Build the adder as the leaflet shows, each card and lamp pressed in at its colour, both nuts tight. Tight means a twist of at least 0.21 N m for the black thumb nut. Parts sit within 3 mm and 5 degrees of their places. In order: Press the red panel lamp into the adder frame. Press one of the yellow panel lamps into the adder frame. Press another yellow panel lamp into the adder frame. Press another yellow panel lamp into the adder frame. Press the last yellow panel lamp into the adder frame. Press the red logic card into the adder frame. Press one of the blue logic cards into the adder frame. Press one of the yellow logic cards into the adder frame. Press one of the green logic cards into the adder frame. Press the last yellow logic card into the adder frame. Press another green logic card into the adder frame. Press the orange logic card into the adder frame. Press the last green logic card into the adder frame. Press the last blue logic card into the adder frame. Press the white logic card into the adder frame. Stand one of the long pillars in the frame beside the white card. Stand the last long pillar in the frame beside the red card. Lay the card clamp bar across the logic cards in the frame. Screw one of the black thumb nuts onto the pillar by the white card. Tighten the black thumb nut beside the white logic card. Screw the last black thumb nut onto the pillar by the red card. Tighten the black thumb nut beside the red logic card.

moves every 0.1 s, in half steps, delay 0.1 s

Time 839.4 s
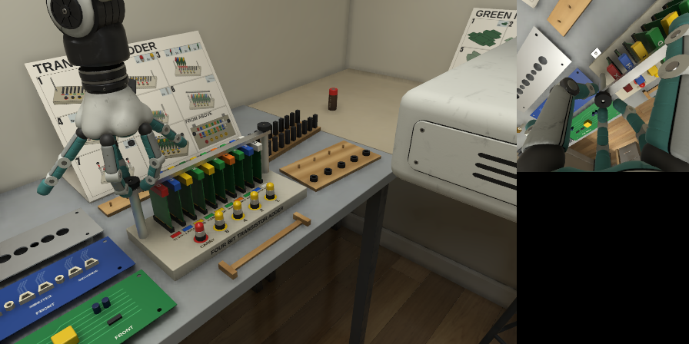C531 R445578377500600500576500436034t500475646i613464629m515521647r485520647l387463629e515444358

R502498501499446502500
R503498500500482500500
hold
hold
R503498500499502502500t500502500m498498500r502498500
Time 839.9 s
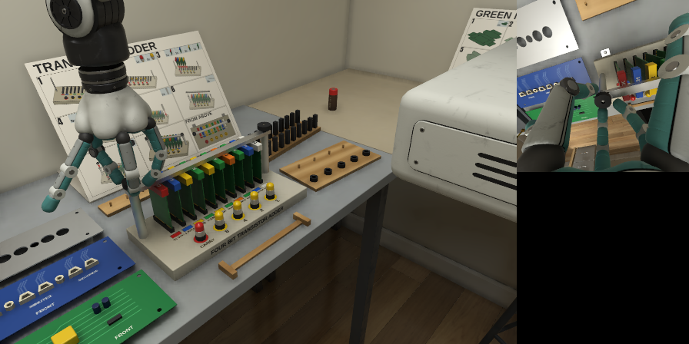C531 R445578377500600500590500456034t500475646i613464629m515521647r485520647l387463629e515444358

R503498500499504502500t500504500m497496500r504495500
R503496500500510500500t500504500m497496500
R503496500500518500500t500504500m497495499r504495499
R503498500500552500500t500505500m497495500r501499499
R503498500500588500500t500501500m499499500r501498499
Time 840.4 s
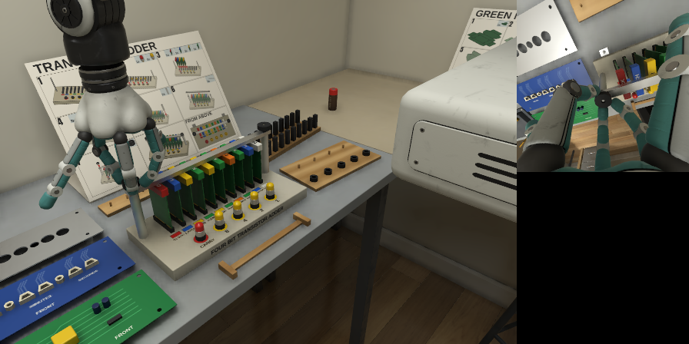C531 R445578377500600500584500446025t500479647i613464629m512517647r489517648l387463629e515444358

R502498501500604500500t500508495i498501502m495494496r505491495l501500501
R503498500500606500500t500516489i494502505m489488490r510484490l504501504
R503498500500608500500t500522485m485483486r513480486l507502506
R503496500502608501500i494502505l507503506
R503496500502608501500t500521487i494502505m486485488r513482488l506502505
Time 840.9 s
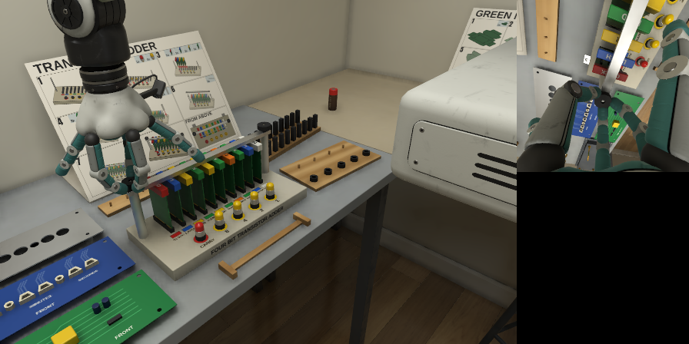C531 R445578377500600500494500400020t500482645i607465634m512514646r489515646l393465634e515444358

R503496500500608500500i494502505l506502505
R503496500500608500500i494502504l506502505
R503496500500608500500i494502504m485486488l506502504
R503496500500608500500i493502504l503501502
R503496500500608500500i493502504r513483487
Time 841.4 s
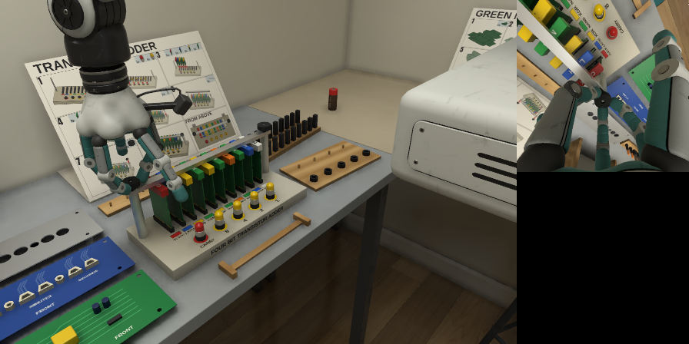C531 R445578377500600500413500450020t500482645i599468640m512514646r489514647l401468640e515444358

R503496500500608500500i493502504l503501502
R503496500499608502500i493502504
R503496500499608502500
R503496500500608500500
R503496500498608499500
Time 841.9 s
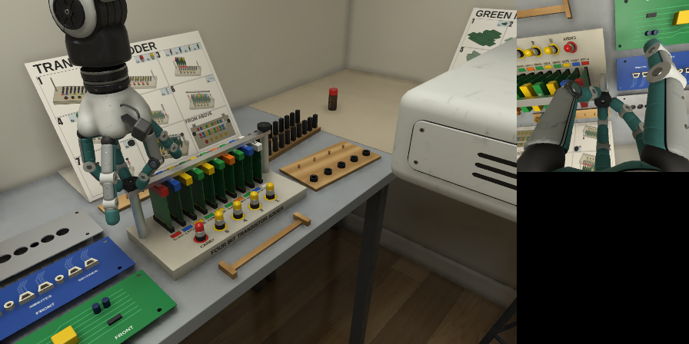C531 R445578377500600500411499545020t500482645i590471645m511514646r489514646l404469642e515444358

R503494500500608500500
R503494500500608500500
R503496500499608502500
R502496501499608502500
R502494501500608500500
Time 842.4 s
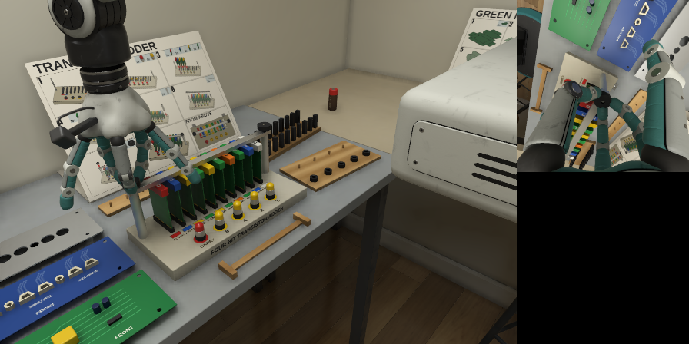C531 R445578377500600500489500599020t500482645i590471645m511514646r489514646l404469642e515444358

R501494498500608500500t500520487i499500500m484486488r514483487
R501496498500608500500
R503494500499608502500
R503494500499608502500
R503496500500608500500
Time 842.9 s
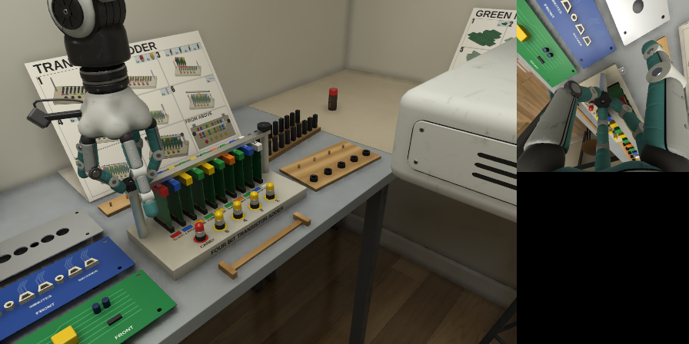C531 R445578377500600500577500563020t500482645i589471645m511515646r489515647l404469642e515444358

R503494500500608500500
R503494500500608500500
R502494501502580501500
R503494500502538501500
hold
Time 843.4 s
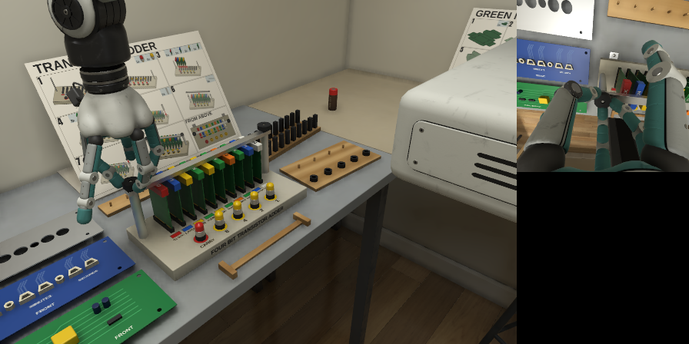C531 R445578377500600500600500493020t500482645i589471645m511515646r489515647l404469642e515444358

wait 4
R503492500
Rm484486487r515483486
hold
hold
R502492501500498500500t500514492m489490492r511488491
R502492501500496500500t500504498m496497498r503496498
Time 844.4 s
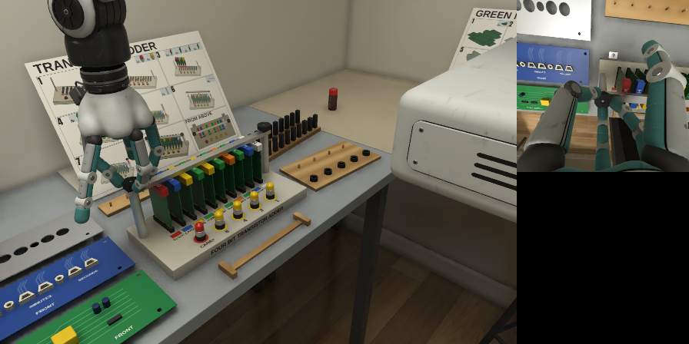C531 R445578377500600500600500493020t500482645i589471645m511515646r489515647l404469642e515444358

R503492500500492500500t500499500m501500500r500501500
R503492500499482502500
R503494500500448500500t500499499m500500499r500500499
R503498500500414500500m500500499r500500499
R503500500500396500500t500497499m502503499r499502499
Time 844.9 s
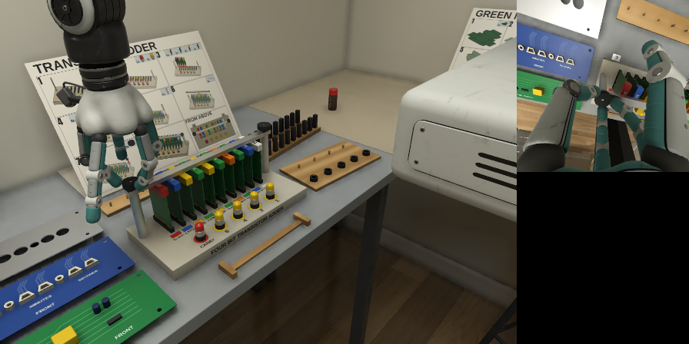C531 R445577377500600500598500521025t500480645i589471645m512516646r487516647l404469642e516444358

R503498500500392500500t500497500r500503499
R503498500500392500500t500497500
R503498500500392500500t500499501i508497496r499503500l495498496
R503498500499392502500t500499501i513496492m501501501l491497494
R503498500499392502500i513496492l487496490
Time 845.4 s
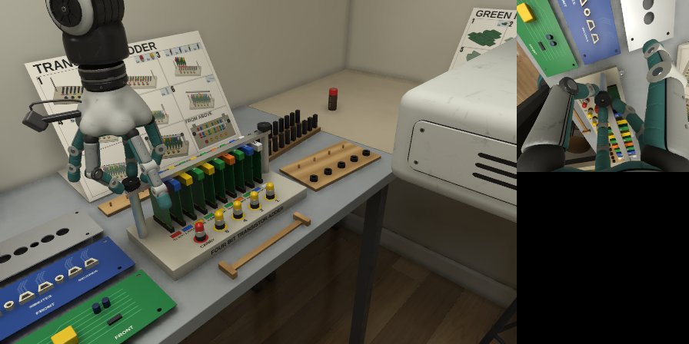C531 R444578377500600500527500596032t500476646i594469642m514519646r486520646l401468640e516444358

R504498501500392500500t500499501i513496491
R504498501500392500500i510497493l492498493
R503498500500392500500l495498495
R503498500500392500500i506498496l496499497
R503498500500392500500i505498496
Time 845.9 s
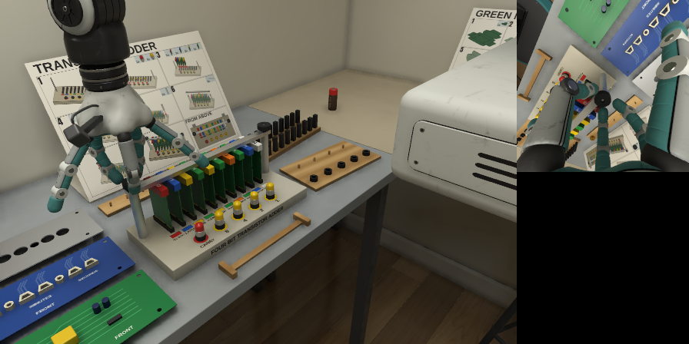C531 R445578377500600500434500575034t500475647i609465632m515520647r486520646l389464630e516444358

R503498500500394500500
R503496500502394501500
R503496500500392500500
R503498500500392500500
R502498501500392500500
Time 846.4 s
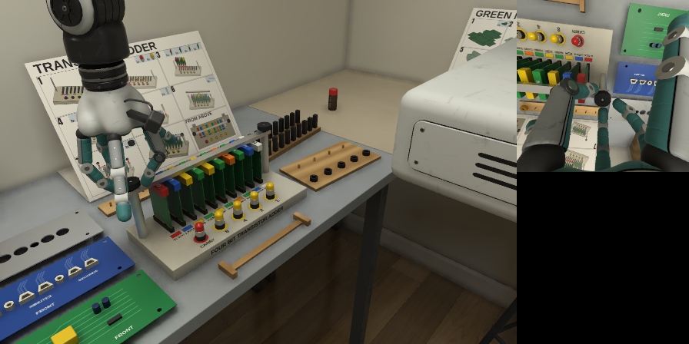C531 R445578377500600500401500487034t500475647i612463630m515520647r486520646l387464629e516444358

R503498500500392500500
R503498500500392500500
R503498500500394500500
R503498500500394500500
R503498500500392500500
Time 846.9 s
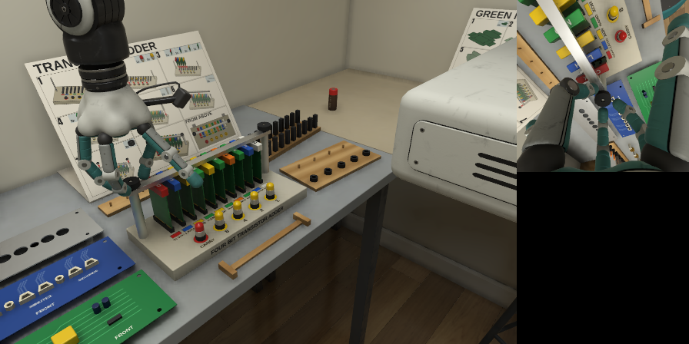C531 R445578377500600500448500415034t500475647i612463630m515520647r486520646l387464629e516444358

R503498500499392502500
R503496500499392502500
R503496500502392501500
R503498500502392501500
R503498500500392500500
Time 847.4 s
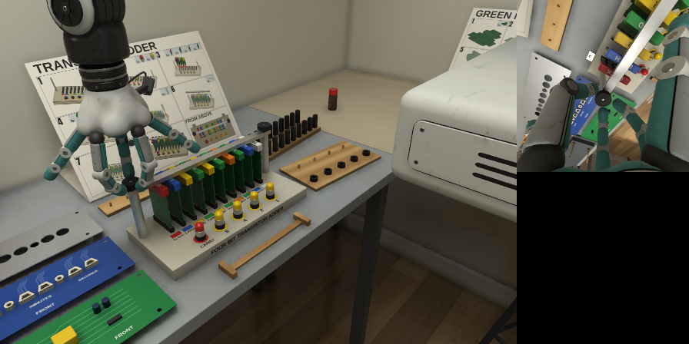C531 R445578377500600500552500415034t500475647i612463630m515520647r486520646l387464629e516444358

R504498501500394500500
R503498500500420500500
R503498500500462500500
hold
hold
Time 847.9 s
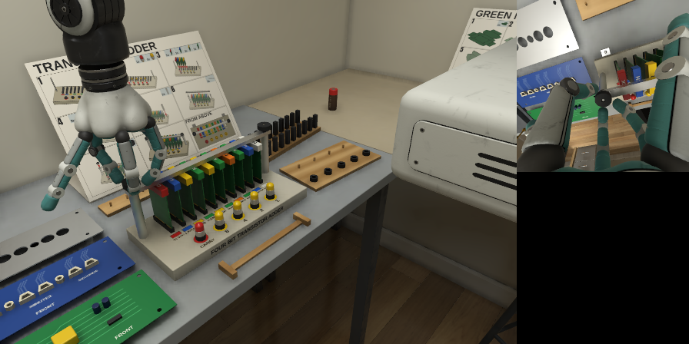C531 R445578377500600500590500456034t500475647i612463630m515520647r486520646l387464629e516444358

hold
hold
hold
R502500501
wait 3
R503498500500502500500t500502500m499498500r501498500
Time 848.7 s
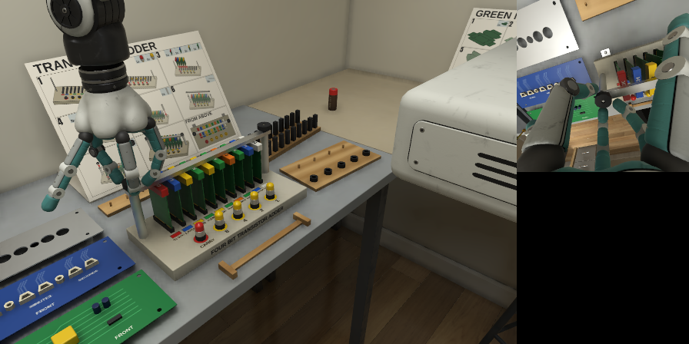C531 R444578377500600500589500455034t500475647i612463630m515520647r486520646l387464629e515444358

R504498498500506500500t500505500m497496500r502496500
R504498498499508502500
R503498500500518503500t500505500m497496500r503496500
R503498503500550500500m497496500r503496500
R503498500500582500500t500499500m499500500r502498500
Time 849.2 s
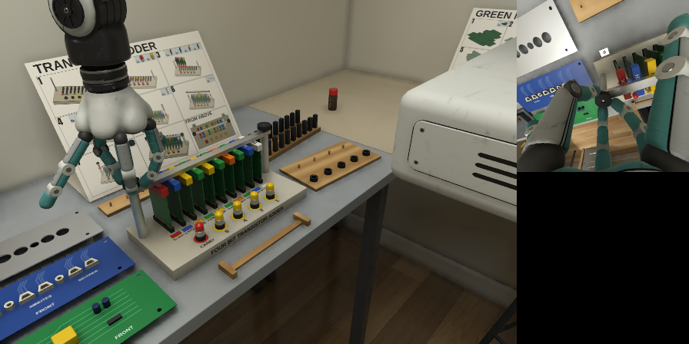C531 R445578377500600500579500439024t500480647i612463630m512516647r488517647l387464629e516444358

R503498500500598500500t500509496i499501501m494494496r504493496l501500501
R503498500500602500500t500517490i496502503m489488491r508487491l504501503
R503498500500602500500t500524484i494502505m485482486r512482487l506502505
R503496500500602500500t500522485i494502505r511483488l506502505
R501496498500602500500t500522486i494502505r512483488l506502505
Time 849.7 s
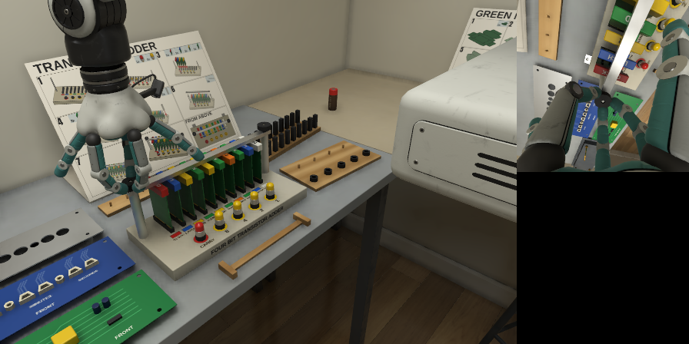C531 R445578377500600500499500400020t500483645i607465634m512515646r489515646l392465634e515444358

R501496498500602500500i494502505l506502505
R501496498500602500500i494502504l506502505
R501496498499602502500i494502504m485483487l506502504
R501496498499602502500i494502504l506502504
R503496500500602500500i493502504l503501502
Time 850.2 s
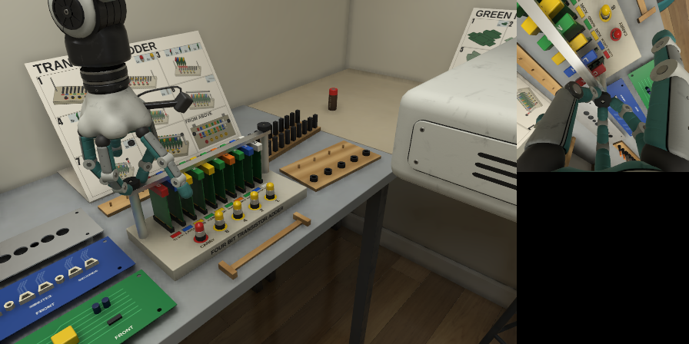C531 R445578377500600500419500441020t500483646i599468640m511514646r489515646l401468641e515444358

R500496500500602500500i493502504l504501502
R500496500500602500500
R502494501500602500500i496501502r513484488
R502496501500600500500i497501501l503501502
R502496501500582503500i497501501l504501502
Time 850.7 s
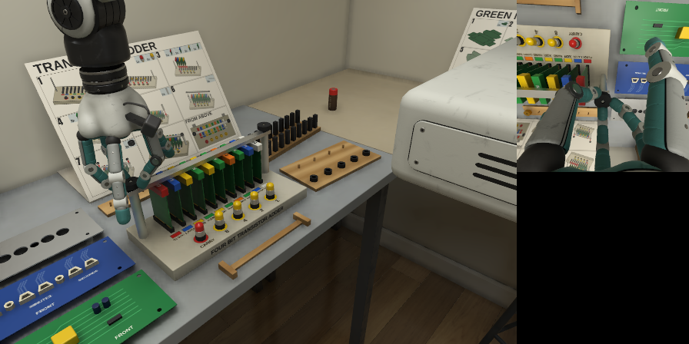C531 R445578377500600500405500530020t500483646i591470644m511514646r489515646l405469643e515444358

R503494500500562503500
R502494501500552500500l501500500
R502496501500552500500l501500500
R502496501500552500500l502501500
R503494500499550502500
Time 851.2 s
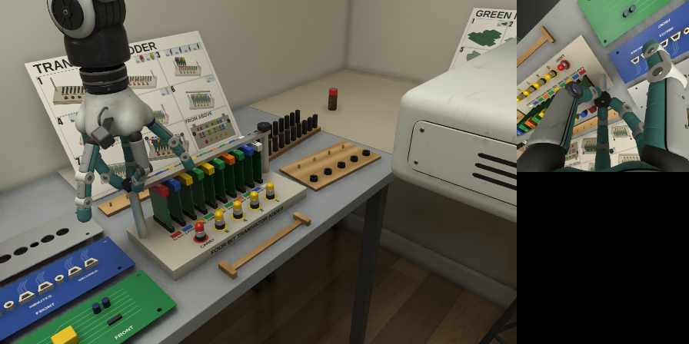C531 R445578377500600500433500574020t500483646i589471645m511514646r489515646l409470644e515444358

R502496501499550502500
R502496501500550500500
R503494500500550500500
R503496500500550500500
R502496501500552500500
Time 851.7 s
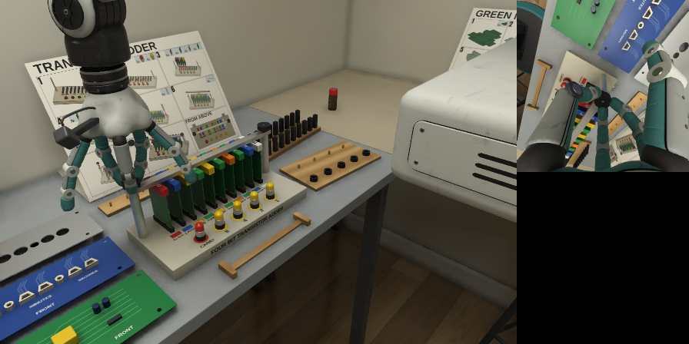C531 R445578377500600500468500595020t500483646i589471645m512514646r489515646l411471645e515444358

R502494501500552500500
R503494500502550501500
R503496500502550501500m484484486l500500501
R502496501500552500500
R502494501500552500500
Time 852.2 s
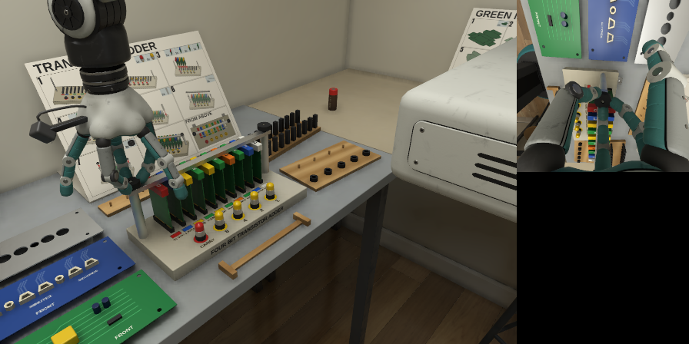C531 R445578377500600500515500599020t500483646i589471645m512514646r490515646l410471645e515444358

R502494501499552502500
R503496500499550502500
R503494500500550500500
R502494501500552500500m482485486r510482487
R502496501500552500500
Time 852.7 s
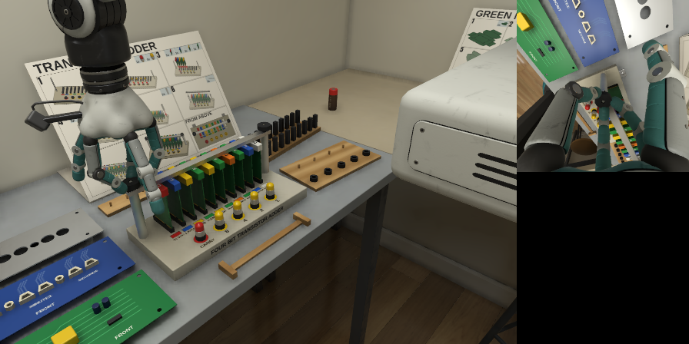C531 R445578377500600500562500579021t500483646i589471645m513514646r491516646l411471645e515444358

R502494501500552500500
R502494501500552500500t501522487m480486486r509481488
R502496501502550501500
R502494501502538501500
R503494500500526500500
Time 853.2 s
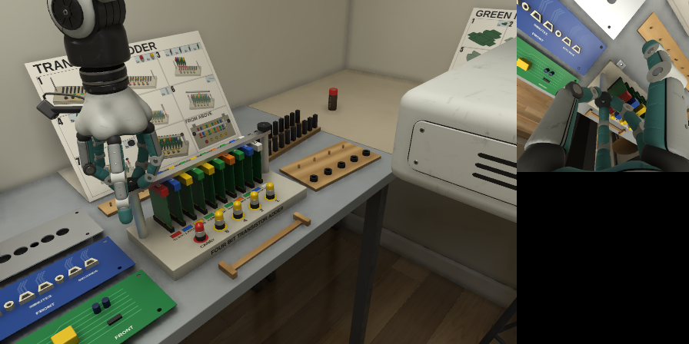C531 R445578377500600500589500546021t500483646i589471645m513514646r491516646l411471645e515444358

R502496501500520500500
R503496503500518500500t501521486m478486485
R504494501500518500500t501521486r508480487
R503498500500498500500t501522486m478487485
Rt501522486r507480488
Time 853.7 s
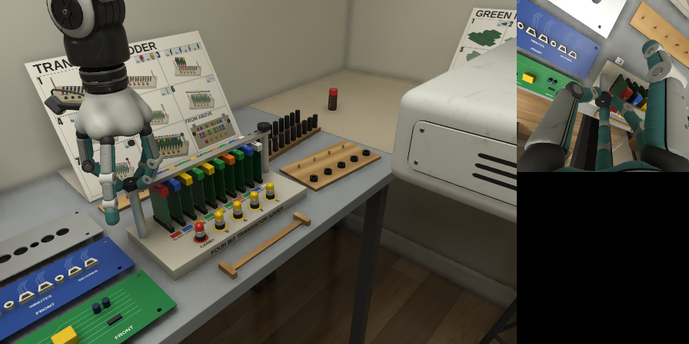C531 R445578377500600500593500537021t500483646i589471645m514514646r491517646l411471645e515444358

Rt502521486m477487485
Rt502521486
Rt502521486
Rt501516490m486487489r507485491
Rt500506497m494496497r502494497
R503498500500500500500t500499500m500501500r499500500
Rr499501500
R503498500500502500500t500499500m500501500
Rm500501500r499500500
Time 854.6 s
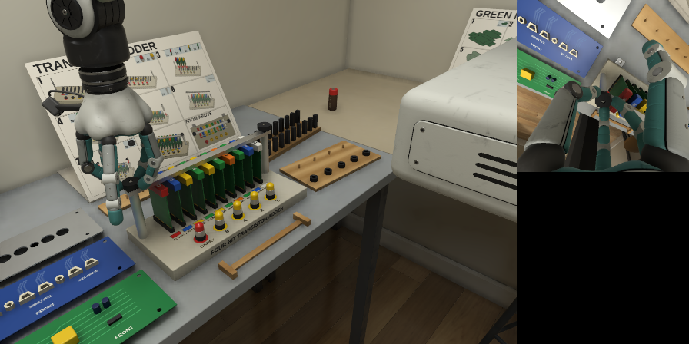C531 R445578377500600500592500539025t500481646i589471645m515515647r490518646l411471645e515444358

R503494500t500498500m501503500r498502500
R503476500t500493500i508498496m502507500r495505500l492497496
R503452500t500488500i513496492m504511499r493507500l487496492
R504424501t500487500i513496492m505510500r492509500l487496492
R504406501t500488500i513496491m506510500r492509500l488496491
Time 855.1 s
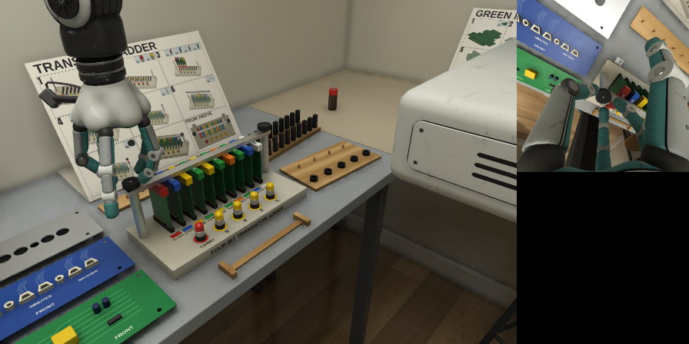C531 R444574377500600500592500538036t500474646i595469642m517521647r486522646l405469643e517442357

R503400500t500489500m506509500r492510500l488496491
R503408500t500491500i507498495m505508500r493508500l490497492
R502430501i505498496l493498494
R502456501i505498496l497499497
R503478500i504498497
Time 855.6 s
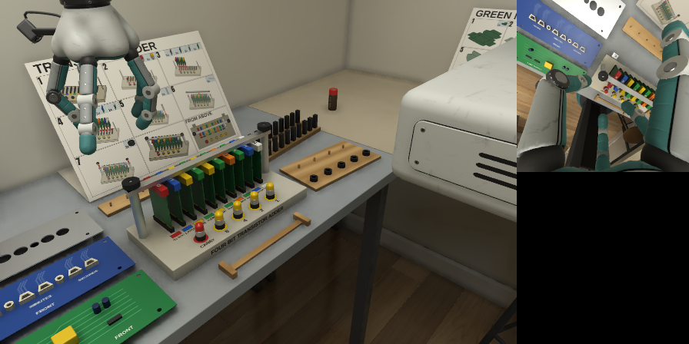C531 R445550377500600500592500538068t500458646i609465632m525534647r475534646l389464630e528431354

hold
hold
hold
hold
hold
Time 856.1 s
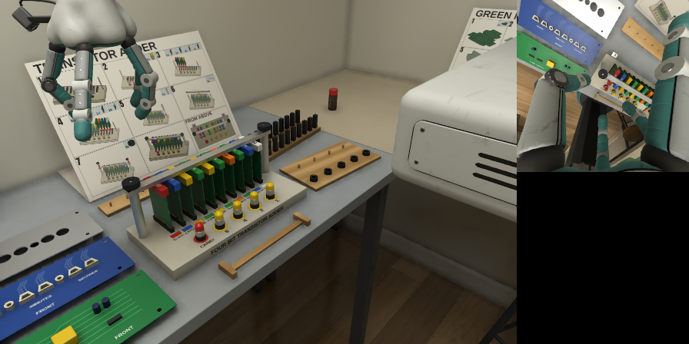C531 R445548377500600500592500538069t500457646i613463629m525534647r475535646l388464629e528431354

hold
hold
hold
hold
hold
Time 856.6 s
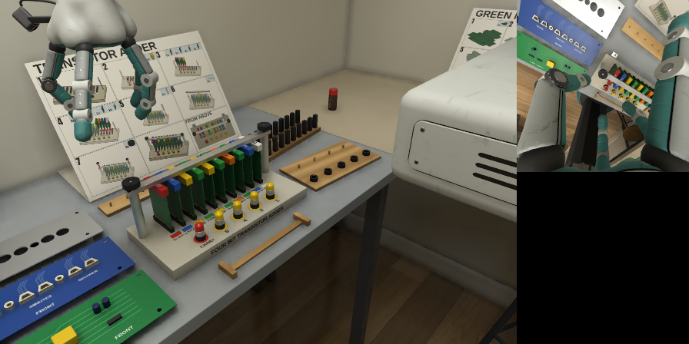C531 R445548377500600500592500538069t500457646i613463629m525534647r475535646l388464629e528431354

done
